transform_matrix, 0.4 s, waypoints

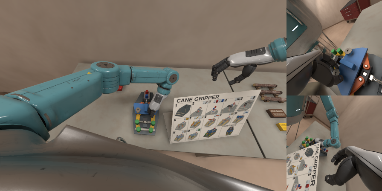R 464 -209 1112, 1 0 -100, 19 98 0, 44, tips 15 17 124, 24 76 125, 7 76 125. L 371 33 869, 0 0 -100, 98 -21 0, 24, tips 21 -27 124, 25 -64 125, 5 -67 125. Base. Head 16 57. Camera 111 19 1425, 52 15 -84, 27 -96 0
right matrix: -0.982 0.189 0.005 0.464 0.189 0.982 0.003 -0.209 -0.004 0.004 -1.000 1.112; gripper: 0.044; thumb: 0.015 0.017 0.124; index: 0.024 0.076 0.125; middle: 0.007 0.076 0.125
left matrix: 0.209 0.978 -0.004 0.371 0.978 -0.209 0.001 0.033 0.000 -0.005 -1.000 0.869; gripper: 0.024; thumb: 0.021 -0.027 0.124; index: 0.025 -0.064 0.125; middle: 0.005 -0.067 0.125
base: 0.000 0.000 0.000
head: 0.278 1.001

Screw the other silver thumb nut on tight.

right matrix: -0.982 0.189 0.005 0.464 0.189 0.982 0.003 -0.210 -0.005 0.004 -1.000 1.112; middle: 0.007 0.077 0.125
left matrix: 0.058 0.998 -0.034 0.366 0.998 -0.058 0.007 0.053 0.005 -0.034 -0.999 0.901; gripper: 0.038; thumb: 0.017 -0.020 0.125; index: 0.024 -0.073 0.125; middle: 0.006 -0.073 0.125
